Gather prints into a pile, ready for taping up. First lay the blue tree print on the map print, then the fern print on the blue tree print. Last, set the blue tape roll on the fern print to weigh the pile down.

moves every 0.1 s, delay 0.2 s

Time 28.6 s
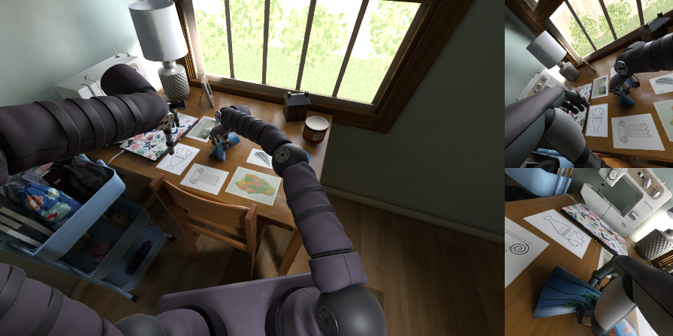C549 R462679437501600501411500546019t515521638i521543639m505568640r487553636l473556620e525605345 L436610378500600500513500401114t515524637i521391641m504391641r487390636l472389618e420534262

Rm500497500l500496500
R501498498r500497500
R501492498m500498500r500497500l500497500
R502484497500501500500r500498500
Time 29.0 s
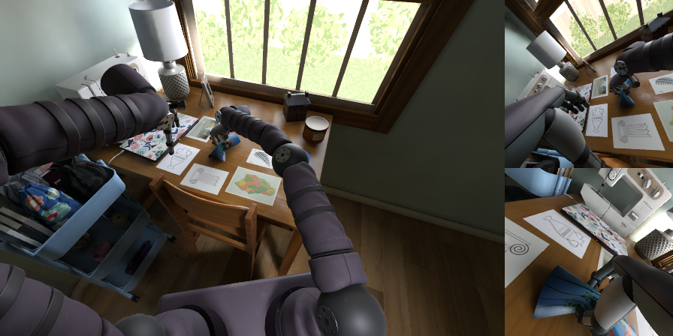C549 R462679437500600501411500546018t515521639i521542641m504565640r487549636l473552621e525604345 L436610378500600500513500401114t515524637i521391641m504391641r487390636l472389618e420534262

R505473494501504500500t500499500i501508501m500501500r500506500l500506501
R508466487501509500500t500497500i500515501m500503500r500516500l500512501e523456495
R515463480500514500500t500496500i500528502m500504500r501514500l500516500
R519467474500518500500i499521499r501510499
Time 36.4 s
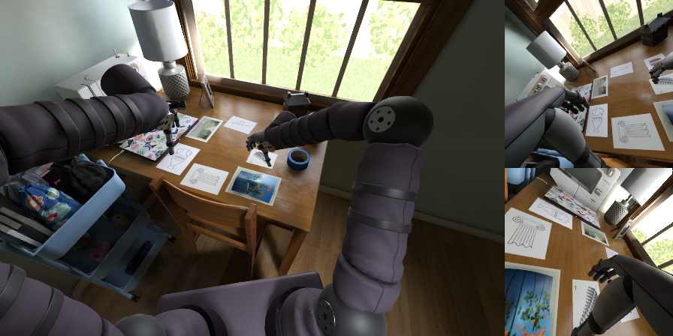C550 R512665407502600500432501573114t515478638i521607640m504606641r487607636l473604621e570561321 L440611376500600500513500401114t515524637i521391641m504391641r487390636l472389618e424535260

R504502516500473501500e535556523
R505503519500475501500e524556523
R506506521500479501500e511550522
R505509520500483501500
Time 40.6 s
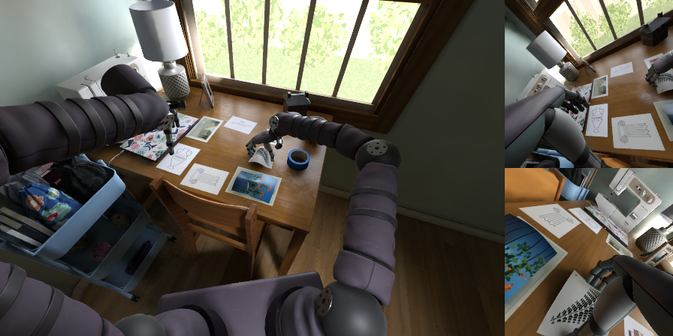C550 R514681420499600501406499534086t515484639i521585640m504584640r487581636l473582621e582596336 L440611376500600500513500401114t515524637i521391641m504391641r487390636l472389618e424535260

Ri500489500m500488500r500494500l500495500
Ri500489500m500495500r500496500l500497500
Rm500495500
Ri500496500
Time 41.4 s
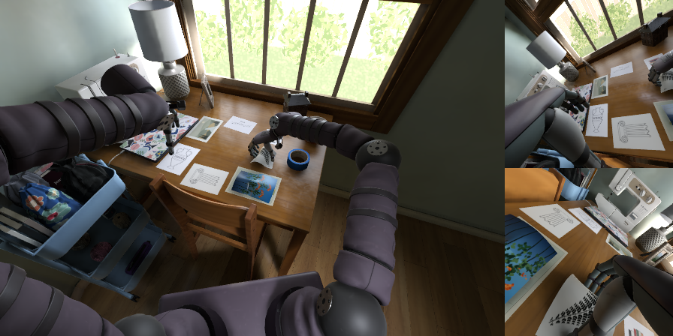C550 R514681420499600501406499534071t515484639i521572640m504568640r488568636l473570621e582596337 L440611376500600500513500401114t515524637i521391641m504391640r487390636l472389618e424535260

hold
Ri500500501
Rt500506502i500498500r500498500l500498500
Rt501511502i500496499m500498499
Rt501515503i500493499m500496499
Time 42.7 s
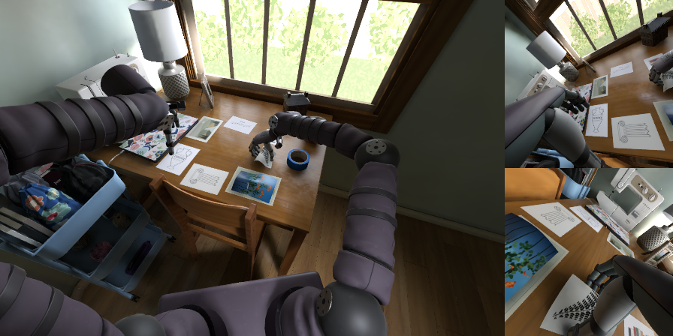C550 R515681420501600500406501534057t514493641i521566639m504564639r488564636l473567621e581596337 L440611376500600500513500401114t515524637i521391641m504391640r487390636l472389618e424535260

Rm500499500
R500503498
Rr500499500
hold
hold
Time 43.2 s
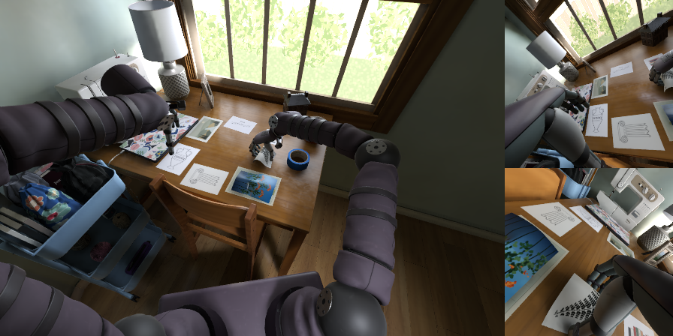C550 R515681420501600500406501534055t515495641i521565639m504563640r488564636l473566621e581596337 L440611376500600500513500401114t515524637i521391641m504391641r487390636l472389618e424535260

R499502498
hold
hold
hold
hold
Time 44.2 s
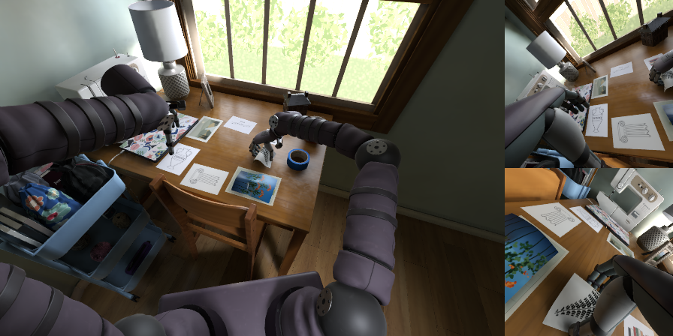C550 R515680420501600500406501534053t515496641i521565639m504563640r488563636l473566621e581596336 L440611376500600500513500401114t515524637i521391641m504391641r487390636l472389618e424535260

hold
Ri500501500m500501500r500502500l500501500
Rt500504500i500509501m500509501r500510500l499509501
Rt500500498i500502501m500504501r500504500l500503500
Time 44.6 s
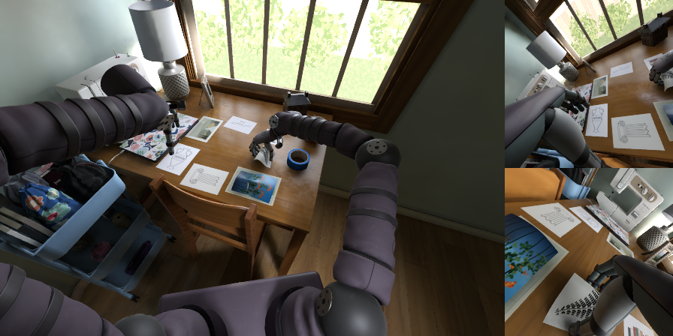C550 R515680420501600500406501534052t515497641i521565639m504563640r488564636l473567621e581596336 L440611376500600500513500401114t515524637i521391641m504391640r487390636l472389618e424535260

hold
Rt500506499
Rt500512500
Rt500512500
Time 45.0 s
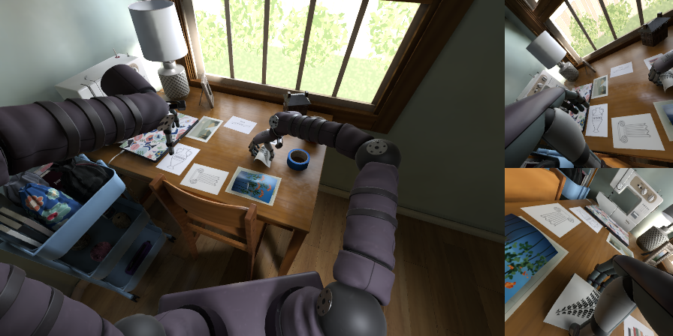C550 R515680420500600500406500534056t515497639i521568640m504568641r488568636l473570621e582596336 L440611376500600500513500401114t515524637i521391641m504391640r487390636l472389618e424535260

Rt500513500
Rt500503500i500498500m500499500r500494500l500494500
Rt501507499i500495499m500497499r500493500
Rt501511499i499492498m500494499r500493500l500494500
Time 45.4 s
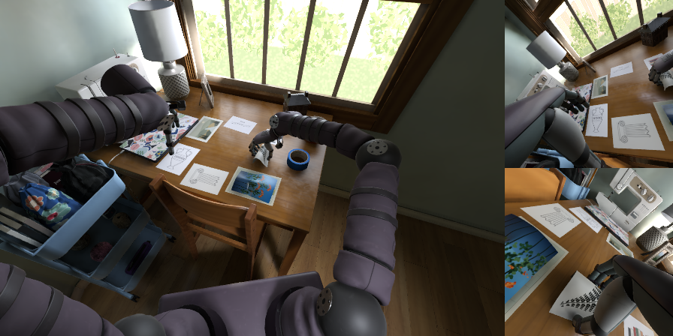C550 R515680420500600500406500534043t515509640i521567640m504567640r488565636l473567621e582596336 L440611376500600500513500401114t515524637i521391641m504391640r487390636l472389618e424535260

Rt501514499i499492498m500494499l500497500
Rt501512499i500493499m500495499r500496500l500496500
Ri500495500m500495500r500495500l500495500
Ri500495500m500495500r500494500l500494500
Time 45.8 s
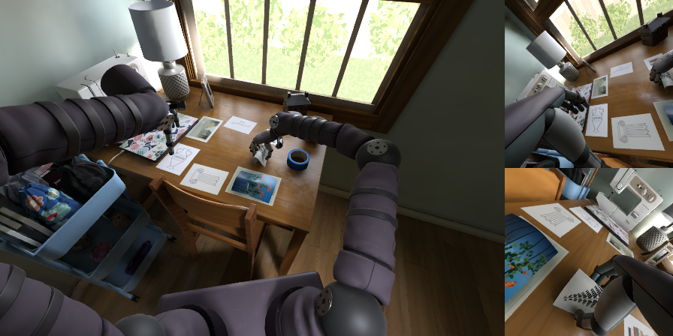C550 R515680420500600500406500534025t516520639i520559639m504561639r488560636l473562621e582596336 L440611376500600500513500401114t515524637i521391641m504391641r487390636l472389618e424535260

Rt500501500r500495500l500495500
Ri500499500m500499500r500498500l500498500
Rt499498501i500505501m500504501r500505500l500505500
Rt499495501i501510501m500509501r500510500l500508500
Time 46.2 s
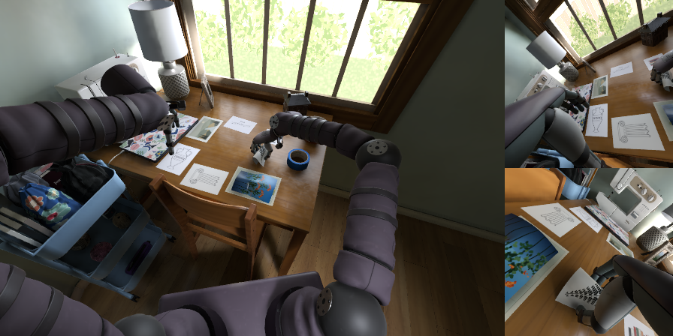C550 R515681420500600500406500534018t516523638i520555639m504556639r488553636l473556621e582596336 L440611376500600500513500401114t515524637i521391641m504391641r487390636l472389618e424535260

Ri500510501m500510501r500510499l500508500
Rt499494501i500508501r500509500l500509500
Ri500505501r500505500
Rt500496501i500504501
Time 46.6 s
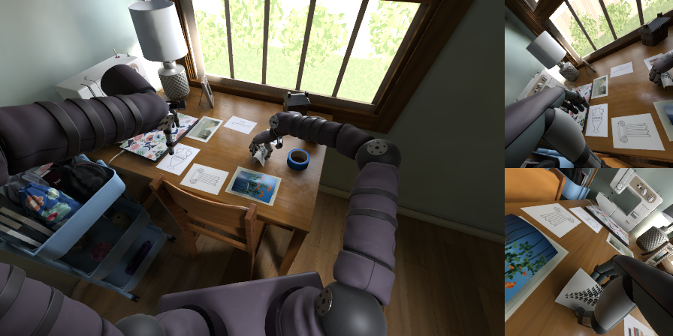C550 R515680420500600500406500534031t515519639i521565640m504566640r488564636l473566621e582596336 L440611376500600500513500401114t515524637i521391641m504391640r487390636l472389618e424535260

hold
Rt500497501
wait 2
R501496498i501500500
R501489498t500496500i501502500m500501500r500502500l500502500
R500479495i501501500
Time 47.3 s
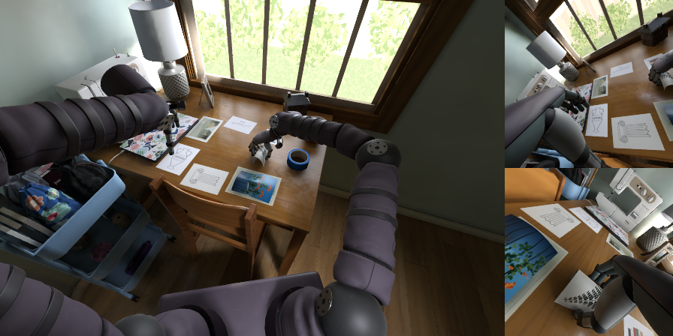C550 R515680420500600500406500534036t515517640i521569641m504567641r488567636l473570621e582596336 L440611376500600500513500401114t515524637i521391641m504391641r487390636l472389618e424535260

R498471492t500499500i499500500l500501500
R496465485t500502500i499498500
R493464476500499500500
R490469462e512468480
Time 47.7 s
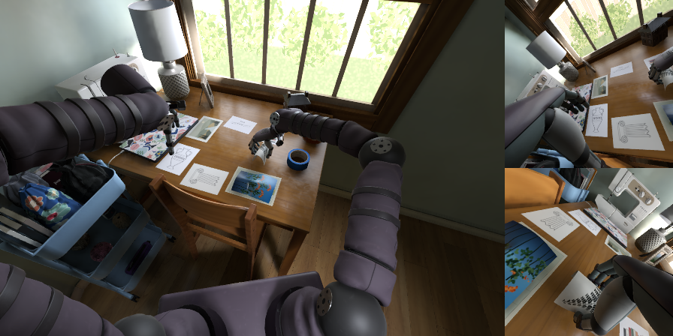C550 R514674418500600500406500534041t515513640i521569641m504568641r487569636l473571621e583590334 L440611376500600500513500401114t515524637i521391641m504391641r487390636l472389618e424535260

R487478450
R484488440500499500500
R483495436
R483502437499499500500
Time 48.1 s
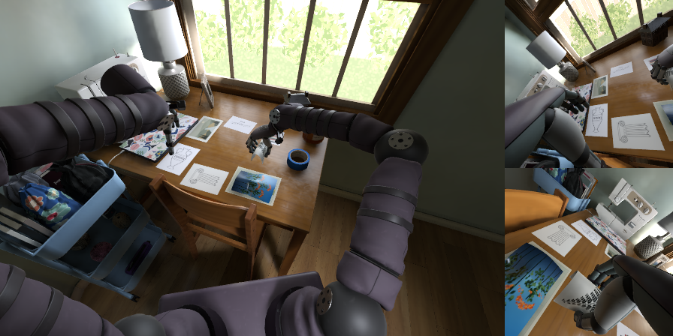C550 R510664403500600501406500533039t515515640i521568641m504568641r487569636l473571621e587577326 L440611376500600500513500401114t515524637i521391641m504391641r487390636l472389618e424535260

R486507444499499500500
R489510457
R492510470
R496507483
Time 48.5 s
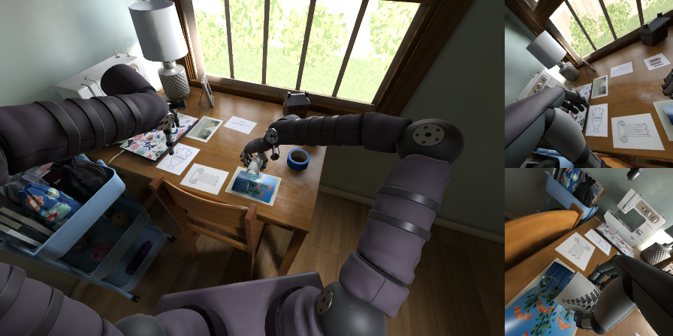C550 R505665383500600500405500532039t515515640i521568641m504568641r487569636l473571621e586566318 L440611376500600500513500401114t515524637i521391641m504391641r487390636l472389618e424535260

hold
hold
hold
R499503499
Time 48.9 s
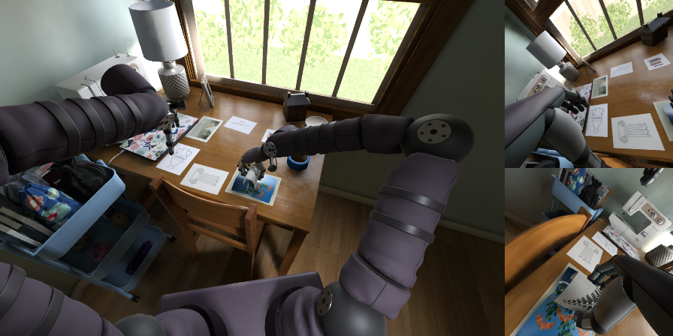C550 R504667379500600500405500532039t515515640i521568641m504568641r487569636l473571621e585564317 L440611376500600500513500401114t515524637i521391641m504391641r487390636l472389618e424535260

R499509499
R498515498
R499518498
R499517498
R500514498t500495500i500506500m500506500r500505500l500506500
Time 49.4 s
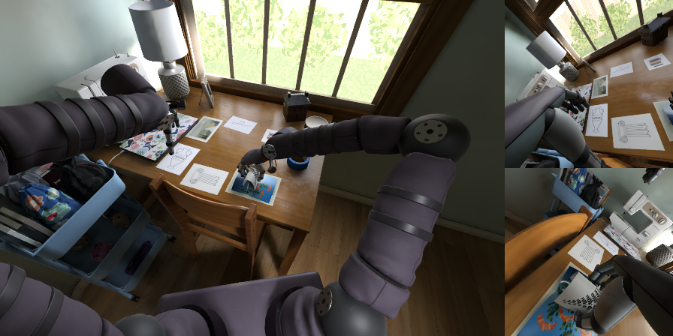C550 R503671379500600500405500532039t515515640i521568641m504568641r487569636l473571621e584566319 L440611376500600500513500401114t515524637i521391641m504391641r487390636l472389618e424535260

R500508499t500492500i500509500m500510500r500509500l500510500
hold
R500500499
Rm500501500
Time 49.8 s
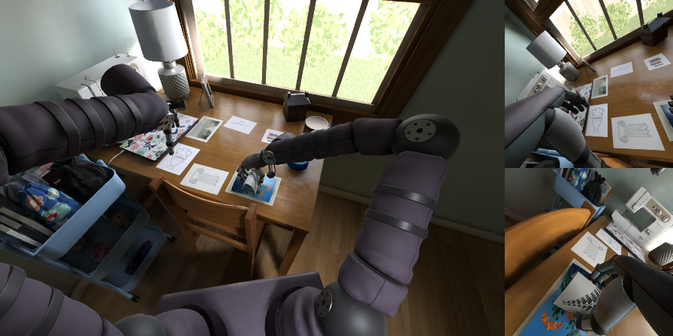C550 R503675379500600500405500532051t515509640i521575641m504575641r487575636l473579621e583567320 L440611376500600500513500401114t515524637i521391641m504391641r487390636l472389618e424535260

hold
Rt500496500i500504500m500504500r500504500l500504500
Rt500490500i500510500m500510500r500510500l500510500
hold
R500500499
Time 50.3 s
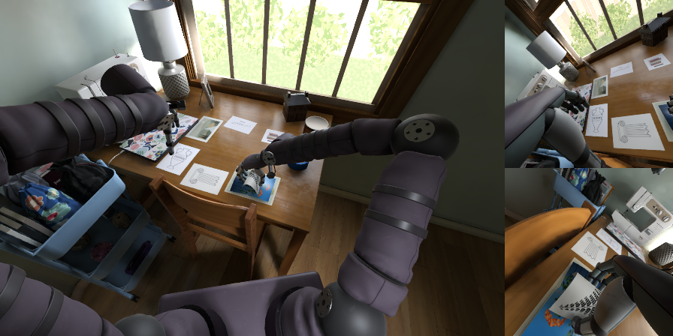C550 R503675379500600500405500532060t515504640i521579641m504580641r487580636l473583621e583567320 L440611376500600500513500401114t515524637i521391641m504391640r487390636l472389618e424535260

hold
hold
Rt500495500i500506500m500505500r500506500l500505500
Rt500492500i500508500m500508500r500508500l500508500
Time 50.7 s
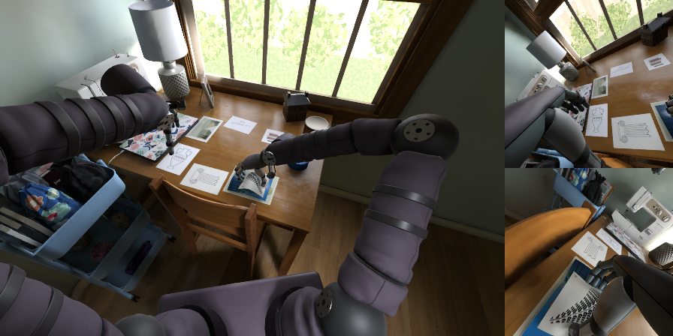C550 R503676379500600500405500532077t515496640i521587641m504588641r487588636l473591621e583567320 L440611376500600500513500401114t515524637i521391641m504391641r487390636l472389618e424535260

hold
hold
hold
hold
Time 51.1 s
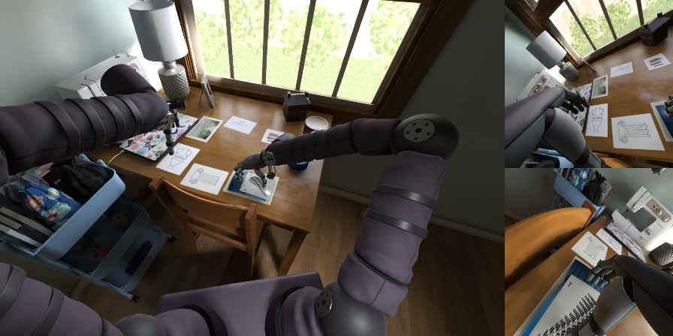C550 R503676379500600500405500532092t515488640i521595641m504595641r487595636l473599621e583567320 L440611376500600500513500401114t515524637i521391641m504391641r487390636l472389618e424535260

R501491500t500491499i500513500m500512500r500513500l500510498
R502482500t500489498i500515500m500514500r500514500l499512498
R506471503t500489497
R511465506r500504499
R520463512l500501500e520500487
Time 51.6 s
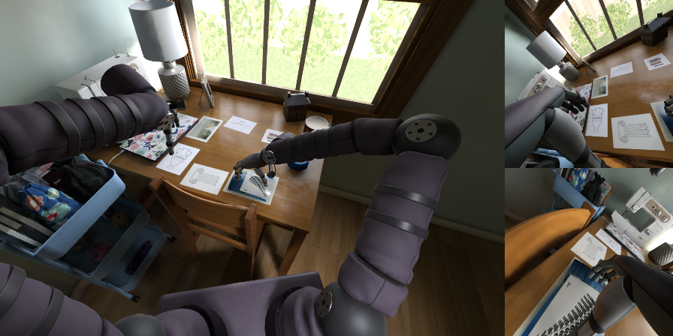C550 R504672379500600500405500532114t515479639i521608641m504607641r487608636l472610619e584565318 L440611376500600500513500401114t515524637i521391641m504391641r487390636l472389618e424535260

R529466518r500501500e523506489
R542476526e527514493
R552486533e527522498
R560494538e526527501
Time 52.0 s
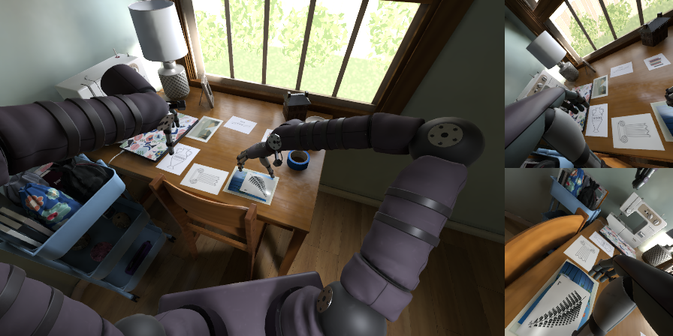C550 R511660384500600500405500532115t515475637i521610641m504609641r487610636l472611618e592566314 L440611376500600500513500401114t515524637i521391641m504391641r487390636l472389618e424535260

R564498540e523530504
R565499541e519530506
R564500540e515531509
R559503537e510530511
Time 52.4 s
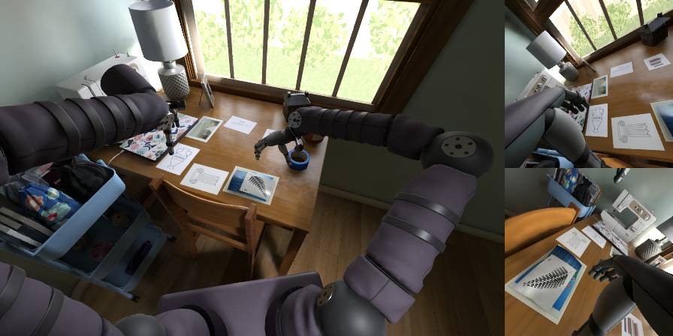C550 R531658397500600500405500532115t515475637i521610641m504609641r487610636l472611618e600576315 L440611376500600500513500401114t515524637i521391641m504391641r487390636l472389618e424535260

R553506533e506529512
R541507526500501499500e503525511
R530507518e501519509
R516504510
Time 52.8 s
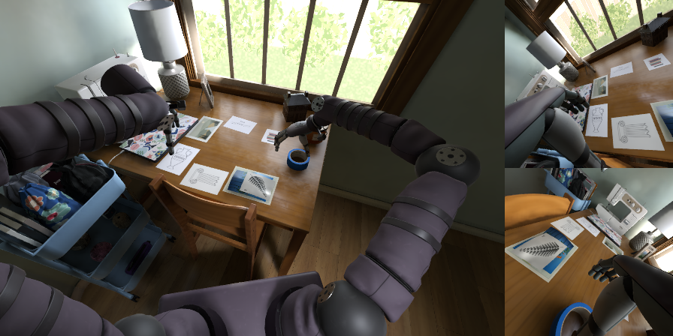C550 R551660409499600500405499532115t515475637i521610641m504609641r487610636l472611618e603586318 L440611376500600500513500401114t515524637i521391641m504391641r487390636l472389618e424535260

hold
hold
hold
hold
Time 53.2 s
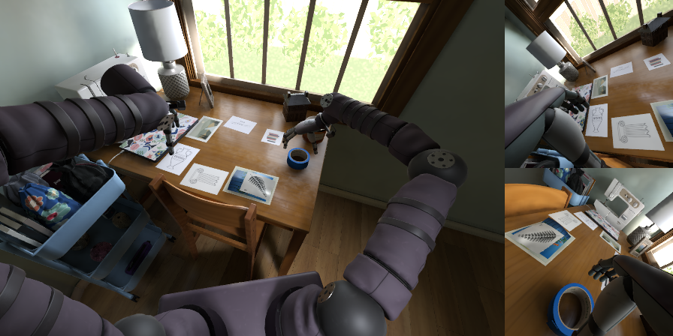C550 R557661413500600500405500532115t515475637i521610641m504609641r487610636l472611618e603588319 L440611376500600500513500401114t515524637i521391641m504391641r487390636l472389618e424535260

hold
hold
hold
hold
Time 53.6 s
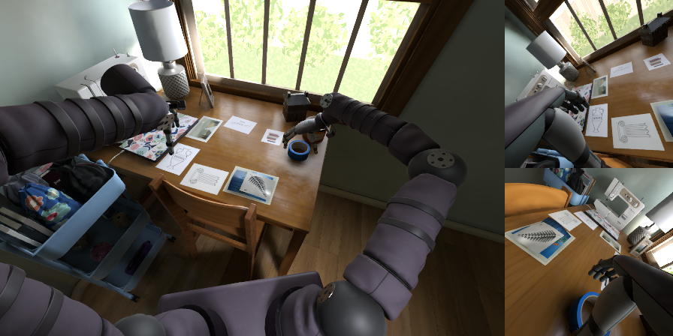C550 R557661413500600500405500532115t515475637i521610641m504609641r487610636l472611618e603588319 L440611376500600500513500401114t515524637i521391641m504391641r487390636l472389618e424535260

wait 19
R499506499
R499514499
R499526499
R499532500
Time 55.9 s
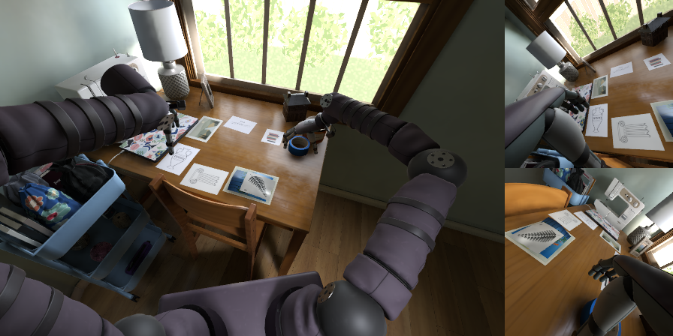C550 R557662413500600500405500532115t515475637i521610641m504609641r487610636l472611618e603589320 L440611376500600500513500401114t515524637i521391641m504391640r487390636l472389618e424535260

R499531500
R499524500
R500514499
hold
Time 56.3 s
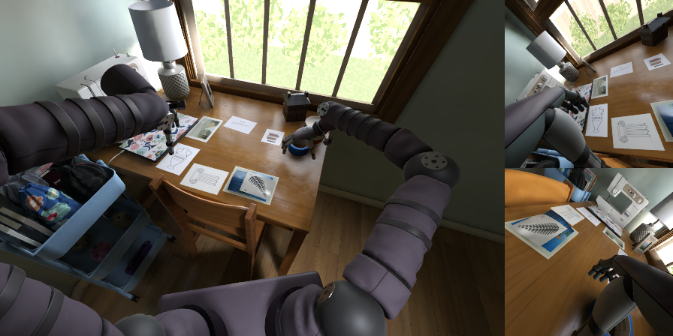C550 R557673413500600500405500532115t515475637i521610641m504609641r487610636l472611618e603594322 L440611376500600500513500401114t515524637i521391641m504391641r487390636l472389618e424535260

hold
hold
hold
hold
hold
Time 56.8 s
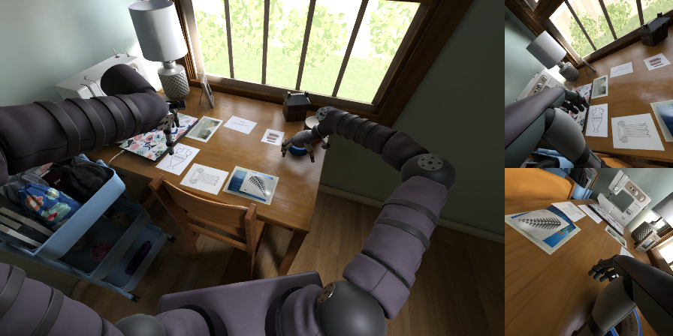C550 R557675413500600500405500532115t515475637i521610641m504609641r487610636l472611618e603595322 L440611376500600500513500401114t515524637i521391641m504391640r487390636l472389618e424535260

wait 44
R499497499
R499491499
R499483499
R500472501
R501465505
R502468517500504500500
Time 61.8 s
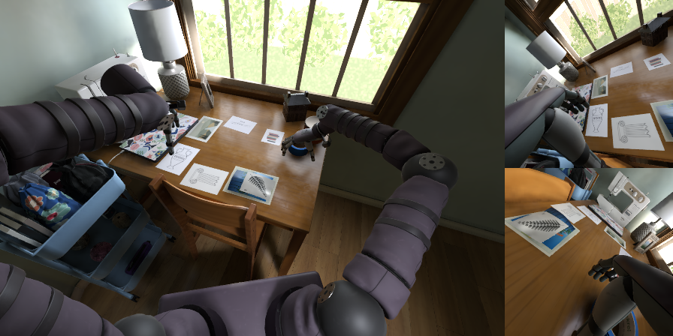C550 R557671413500600500405500532115t515475637i521610641m504609641r487610636l472611618e603592321 L440611376500600500513500401114t515524637i521391641m504391641r487390636l472389618e424535260

R504478529500508500500
R507489540500511500500
R508496544500512500500
R507504542500511500500
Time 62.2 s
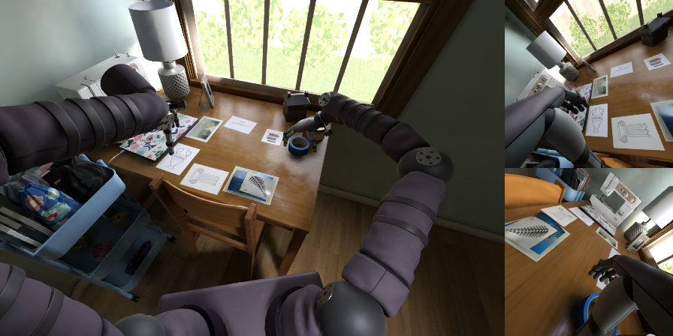C550 R558662422500600500408500539115t515475637i521610641m504609641r487610636l472611618e598592325 L440611376500600500513500401114t515524637i521391641m504391641r487390636l472389618e424535260

R505511536501510500500
R504522523e483524517
R502529511e493522509
R501529502e500519505
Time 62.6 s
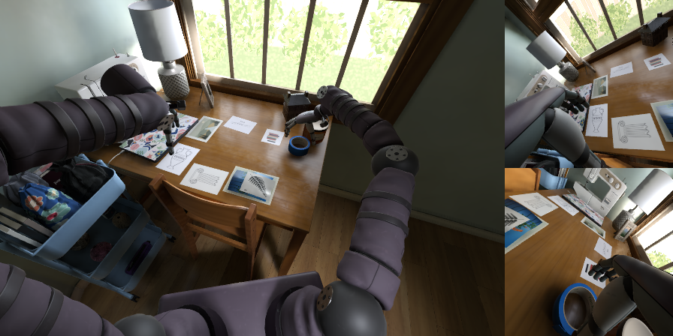C550 R561666435499600500413500550115t515475637i521610641m504609641r487610636l472611618e589599333 L440611376500600500513500401114t515524637i521391641m504391641r487390636l472389618e424535260

R500524500e500514503
R500513499e500508502
R499506499e499505502
Re499502501
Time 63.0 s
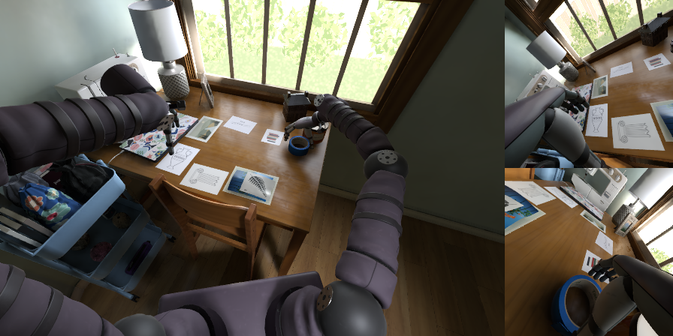C550 R561675436500600500413500550115t515475637i521610641m504609641r487610636l472611618e589604334 L440611376500600500513500401114t515524637i521391641m504391640r487390636l472389618e424535260

hold
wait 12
Rt500509503i500494500m500494500r500494500l501492503
Rt500512503i500488500m500488500r500488500l501484503
Rm500488500r500488500
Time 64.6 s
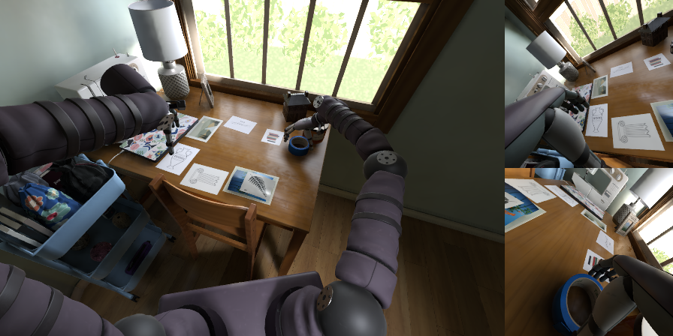C550 R561675436500600500413500550115t515476637i521610641m504609641r487610636l472611618e589604334 L440611376500600500513500401114t515524637i521391641m504391641r487390636l472389618e424535260

Rt500501501i500489500m500488500r500488500l500495500
Rt500503501i500501500m500501500r500497500l500503499
Rt500515503i500497501m500501500
Rt501528504i500494501m500501500l500502500
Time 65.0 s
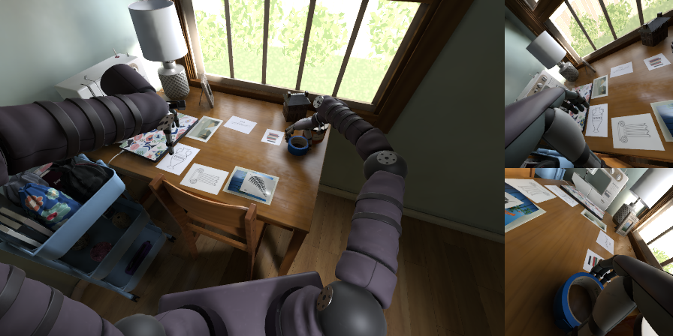C550 R561675436500600500413500550100t515482639i521597641m504597641r487595636l473597621e589604334 L440611376500600500513500401114t515524637i521391641m504391641r487390636l472389618e424535260

Rt501525503i500489501m500495500
Rt501520502i499485501m500490500l500499500
Ri499483501
Rr500499500
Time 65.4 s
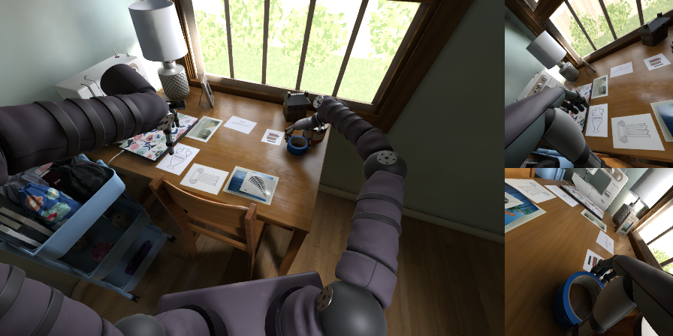C550 R561675436500600500413500550095t515491641i521601641m504601641r487597636l473599621e589604334 L440611376500600500513500401114t515524637i521391641m504391641r487390636l472389618e424535260

Ri499484500
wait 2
R499492498
R497484495
R490474488
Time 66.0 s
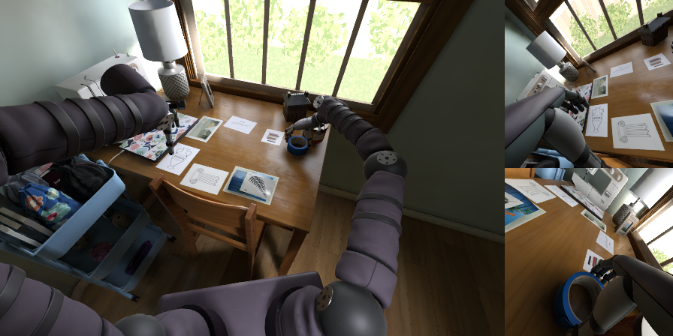C550 R561675436500600500413499550095t515490641i521600641m504600641r487596636l473598620e589604334 L440611376500600500513500401114t515524637i521391641m504391641r487390636l472389618e424535260

R483469479
R474469469
R468475461e517461475
R461485453t499520502i500486501e515461474
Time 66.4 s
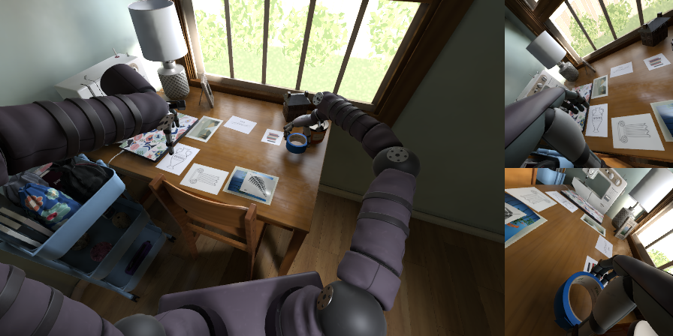C550 R556666430500600501413500550095t515490641i521600641m504600641r487596636l473598620e593595329 L440611376500600500513500401114t515524637i521391641m504391641r487390636l472389618e424535260

R456492447499500500500e510461474
R453497444
R452499442
R452499442
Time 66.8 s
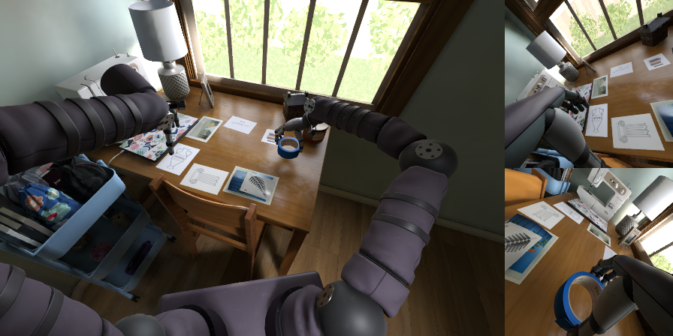C550 R542662414500600500414500550095t514490641i521600641m504600641r487596636l473598620e597580320 L440611376500600500513500401114t515524637i521391641m504391641r487390636l472389618e424535260

R452499443
R453500443
R454502445
R458504449
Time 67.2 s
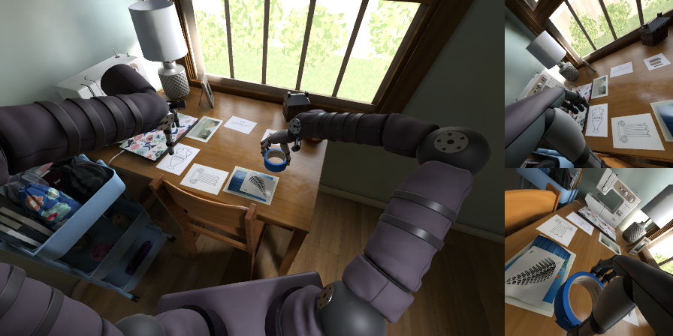C550 R523662392500600500414500550095t514490641i521600641m504600641r487596636l473598620e593566313 L440611376500600500513500401114t515524637i521391641m504391641r487390636l472389618e424535260

R463506455
R471507465
R479507475
R488504486t501519502i499485501
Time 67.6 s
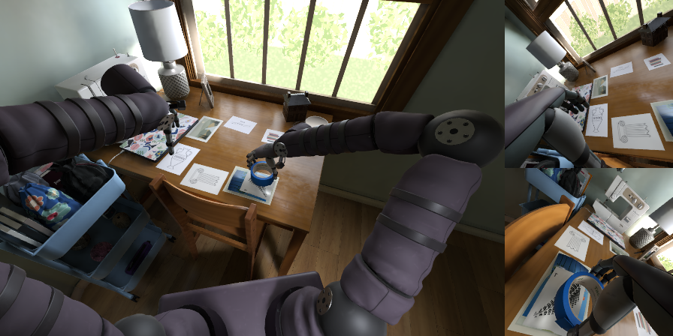C550 R512664379500600500414500550095t514490641i521600641m504600641r487596636l473598620e583555309 L440611376500600500513500401114t515524637i521391641m504391641r487390636l472389618e424535260

R495501493
hold
hold
hold
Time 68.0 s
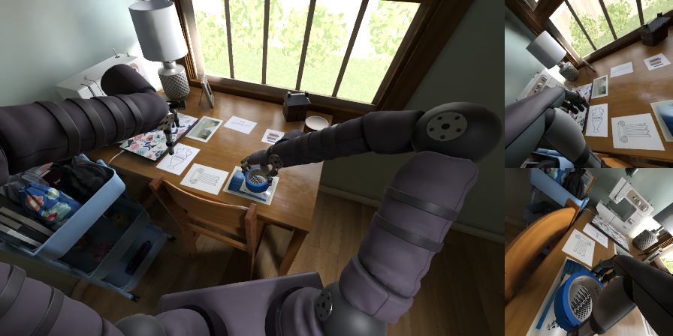C550 R509666376500600500414500550095t515490641i521600641m504600641r487596636l473598620e579553309 L440611376500600500513500401114t515524637i521391641m504391640r487390636l472389618e424535260

R499506500
R498513500
R497519500
R497519500
R498516500
